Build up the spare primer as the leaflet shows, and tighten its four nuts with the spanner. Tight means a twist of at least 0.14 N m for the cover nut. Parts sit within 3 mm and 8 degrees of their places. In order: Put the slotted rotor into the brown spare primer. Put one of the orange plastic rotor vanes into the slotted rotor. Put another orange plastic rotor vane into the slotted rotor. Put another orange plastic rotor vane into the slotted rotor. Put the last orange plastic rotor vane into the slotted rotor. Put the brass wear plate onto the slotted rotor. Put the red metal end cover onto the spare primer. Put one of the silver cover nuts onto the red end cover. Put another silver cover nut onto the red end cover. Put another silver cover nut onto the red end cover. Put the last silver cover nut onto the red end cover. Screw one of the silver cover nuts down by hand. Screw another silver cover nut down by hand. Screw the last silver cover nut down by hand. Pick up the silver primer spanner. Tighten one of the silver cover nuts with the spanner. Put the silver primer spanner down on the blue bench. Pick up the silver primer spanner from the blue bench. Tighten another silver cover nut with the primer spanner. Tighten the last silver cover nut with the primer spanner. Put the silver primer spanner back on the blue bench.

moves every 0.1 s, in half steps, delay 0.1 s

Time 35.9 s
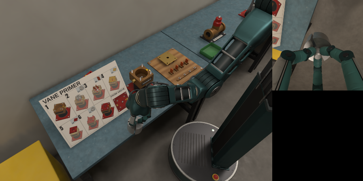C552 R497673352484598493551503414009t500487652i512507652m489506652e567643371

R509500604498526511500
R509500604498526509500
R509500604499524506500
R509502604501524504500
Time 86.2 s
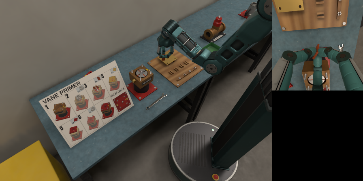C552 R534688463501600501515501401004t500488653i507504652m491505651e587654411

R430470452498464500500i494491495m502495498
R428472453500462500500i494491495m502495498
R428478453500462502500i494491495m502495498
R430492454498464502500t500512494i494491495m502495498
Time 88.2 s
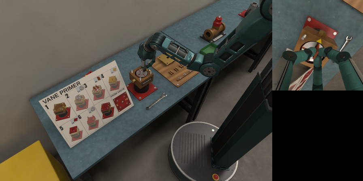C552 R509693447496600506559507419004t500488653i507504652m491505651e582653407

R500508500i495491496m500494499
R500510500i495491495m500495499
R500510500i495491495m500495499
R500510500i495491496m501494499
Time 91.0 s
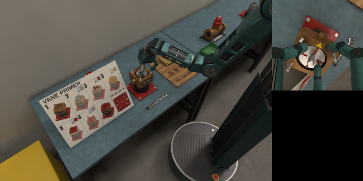C552 R509700447496600506559507419065t500465651i533519652m457525651e583654406

R501500504t500485501i506503501m504498502
Rt500488500i502501500m504497501
Rt500492500
hold
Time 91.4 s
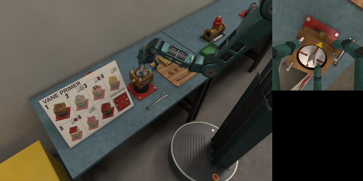C552 R509700447496600506559507419077t500450652i539522653m461523653e583654406

R502498500t500500501
R502494500t500505500
R500478500500502502500t500507500
R503460504501504506500t500508500
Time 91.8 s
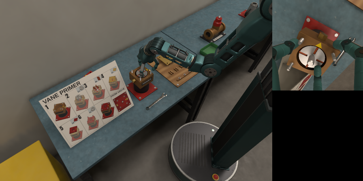C552 R509698447496600506558508419076t500450653i538522652m462522653e583654406

R514442518503508516500t500508499
R527438536502510524500t500503500
R541462557503512528500t500499500
R551492576505514526500
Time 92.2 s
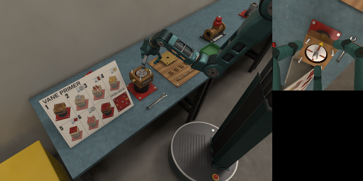C552 R514687455481598509550518415071t500457652i538522652m462522653e590656406

R554514583504514522500t500499500
R553522586503512518500
R553524586502512512500
R554524583497512507500
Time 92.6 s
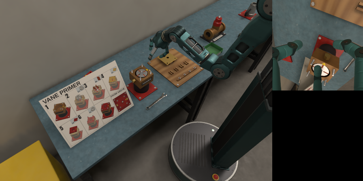C552 R525691473469594513539525412072t500456652i538522652m462522653e598657407

R552526584493514503500
R550528584488514500500
R548538581483512495500
R545552575478512494500
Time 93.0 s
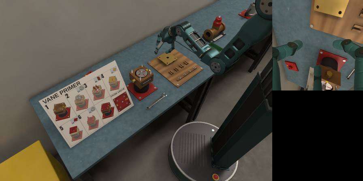C552 R536697491469595507531517406072t500456652i538522652m462522653e596655416

R536566560474512493500
R527576546472512491500
R518578531472512491500
R509572517474512493500
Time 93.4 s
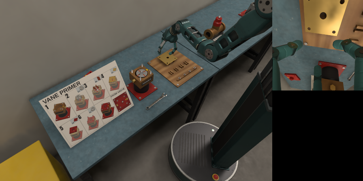C552 R543713501474596489522495403072t500456652i538522652m462522653e591649432

R505556505482508493500
R502538500489504496500
R502518498
hold
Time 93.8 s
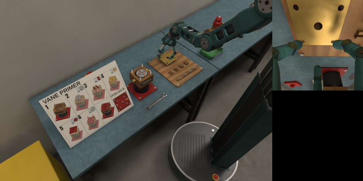C552 R543722502477595481518485403072t500456652i538522652m462522653e588644439

hold
hold
Rt500489500i507504500m505497500
Rt500491500m503498501
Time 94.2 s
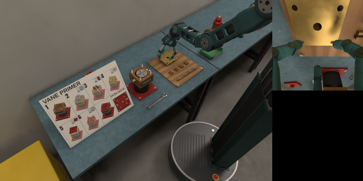C552 R543722502477595481518485403073t500454653i539523652m462522653e588644439

Rt500491500i507504500
R500500500t500490499i507504500m503498501
Ri507504500m503498501
Rt500493500i507504500
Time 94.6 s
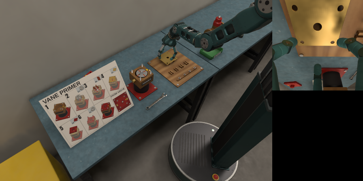C552 R543722502477595481518485403086t500441652i548528652m466519654e588644439

Rt500496500i507504499m503498501
Ri506504499
Rt500497501i505503500m503498501
Rm503498500
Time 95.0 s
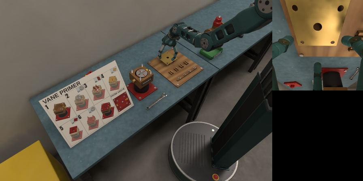C552 R543722502477595481518485403092t500437652i556532652m469518655e588644439

Rt500498500i502501500m504498500
Rt500496500i503501500m504498500
R500504500m504498500
R500518500500502500500m504498500
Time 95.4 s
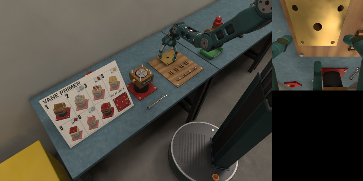C552 R543723502477595481518485403094t500432653i559534652m474515655e588644439

R498532500t500497500i502501500m504497499
R498536500m505497499
R500532500t500497500i502501500m505497499
R502520500
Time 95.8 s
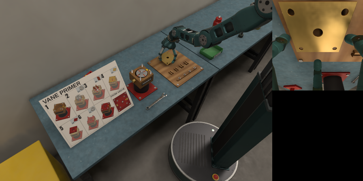C552 R543729502477595481518485403094t500430653i560535652m478512654e586641443

R500506500t500498500i502501500m504498499
Rt500498500m504498499
Rt500498500m504498499
Rt500509501i495497501m504498500
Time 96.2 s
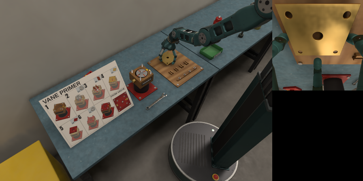C552 R543730502477595481517485403093t500427653i562536652m483510653e585640444

Rt500511501i493496501m504498499
Rt500511501i493496501m504498499
Rt500512501i493496501m505497499
Rt500512501
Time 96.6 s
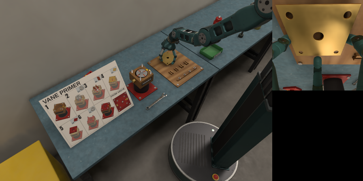C552 R543730502477595481517485403082t500435654i559534653m487507652e585640444

Rt500512501m504497499
Rt500512500m505497498
Rt500512500m506497497
Rt500512500i494496501
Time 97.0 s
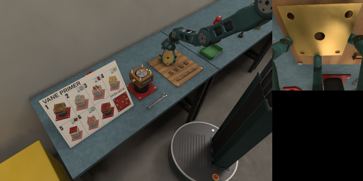C552 R543730502476595481517485403080t500439654i562536652m489506652e585640444

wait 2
R500498500
R500494500
R500490500
R500488498
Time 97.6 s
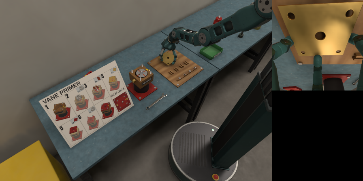C552 R543730502476595481517485403080t500440654i563536652m490506652e586641443

R500484498
R500476500
R500464500
R500450498
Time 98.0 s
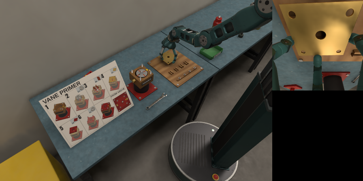C552 R543726502476595481517485403080t500440654i563537652m490506652e587643440

R495430495
R490412488
R481404475
R473406464
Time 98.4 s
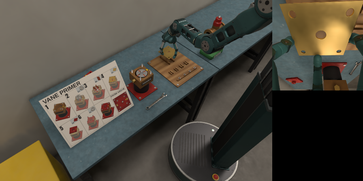C552 R542710500476595481517485403080t500441654i564537652m490506652e589647434

R462416450
R452428440
R446446429
R441460424
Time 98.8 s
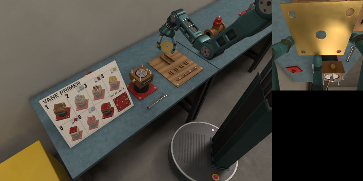C552 R533693489476595482517486403080t500441654i564537652m490506652e586649428

R438474418
R437482416500498498500
R437488416
R437490416
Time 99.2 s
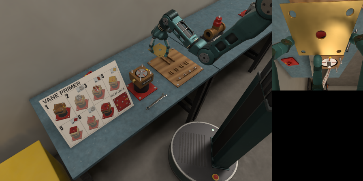C552 R520688471477596481518485403080t500441654i564537652m490506652e582650420

R437490416
R437490416
R437488416
R440492418
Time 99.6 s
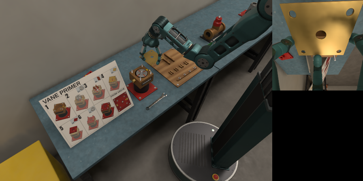C552 R506686452477596481518485403080t500441654i564537652m490506652e576650414

R447510426
R459530443
R478538468
R492532489
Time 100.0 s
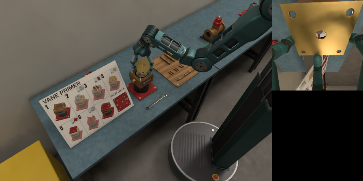C552 R495691438477596481518485403080t500441654i564537652m490506652e572649410

R500520500
R502506502
hold
hold
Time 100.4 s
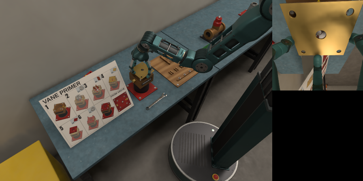C552 R495694438477595481518485403080t500441654i564537652m490506652e573649409

hold
R498498502502502498500
R495498505506506497500
R493498503506506497500
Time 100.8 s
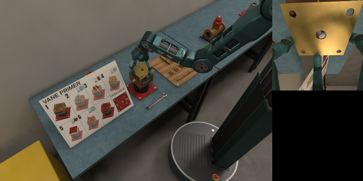C552 R495694438478596482517486402080t500441654i564537652m490506652e572649409

R496500503506504497500
R498500502504502497500
R500500500
R500504500
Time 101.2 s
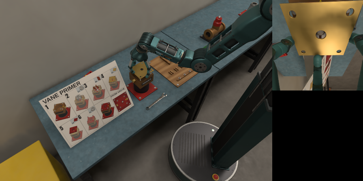C552 R494694439479597486514488402080t500441654i564537652m490506652e571648409

R500508500
R500508500
R500506500
R500508500
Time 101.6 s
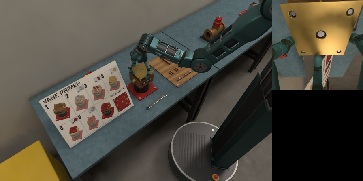C552 R494696439479597486514488402080t500441654i564537652m490506652e571648409

R502508500
R502508500
R500508500
R500508500
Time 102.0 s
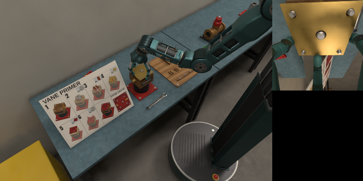C552 R494698439479597486514488402080t500441654i564537652m490506652e571649409

R500506500
R502504500
hold
hold
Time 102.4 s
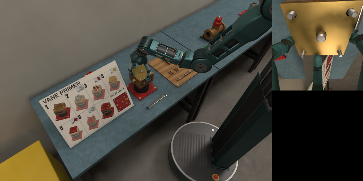C552 R494700439479597486514488402080t500441654i564537652m490506652e571649409

hold
R500500500500500500500t500503500i495497501m502499499
Rt500499500i500500501m500500501
Ri501500500m499501500
Rt500499500i501501500m498501500
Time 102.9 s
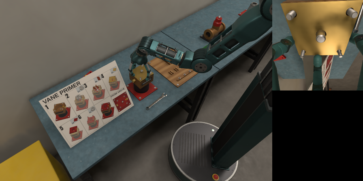C552 R494700439479597485514488402082t500439654i566538652m490506652e571649409

Rt500498500i501501500m497502500
Rt500497500i502501500m497502500
Rt500491499i506504500m488507500
Rt500486499i507504500m479512500
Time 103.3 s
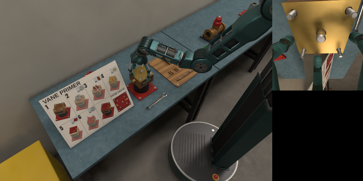C552 R494700439479597486514488402095t500433653i570541652m483510652e571649409

Rt500484499i505503501m471517501
Rt500486500m468519501
Rm467519500
Rm471516499
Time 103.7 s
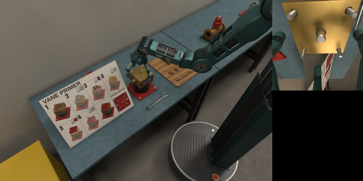C552 R494700439479597486514488402133t500417653i574543652m451528654e571649409

Rt500498499m478513499
Rm486508499
Ri499500500
Rm495503499
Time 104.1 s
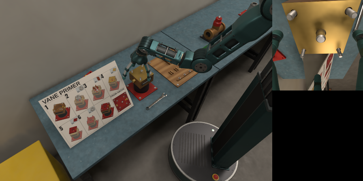C552 R494700439479597486514488402148t500416652i574542653m430540653e571649409

Rt500501500m496502499
Rm498501500
R500498500m500500501
Rm501499500
R500496500
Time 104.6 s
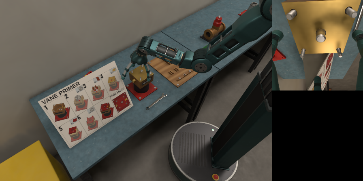C552 R494699439479597486514488402148t500416652i573542653m427542653e571649409

R500490500
R500480500
R500470500
R500464500
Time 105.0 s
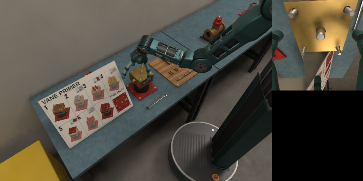C552 R494696439479597486514488402148t500416652i573542653m428541652e571648409

R500462500i499500500
R500472500
R498488500
R500498500
